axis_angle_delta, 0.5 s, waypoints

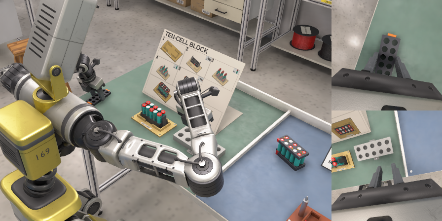R 374 -301 173, 30 -1 -95, -4 -100 0, 27. L 399 282 15, 30 4 -95, 14 -99 0, 46. Base. Camera -387 -854 996, 58 53 -62, 68 -74 0

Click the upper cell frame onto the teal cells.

left position: 0.0 0.0 1.4; rotation: 0.09 0.26 -0.96 0.2; gripper: 3.6
base: 0.0 0.0 0.0
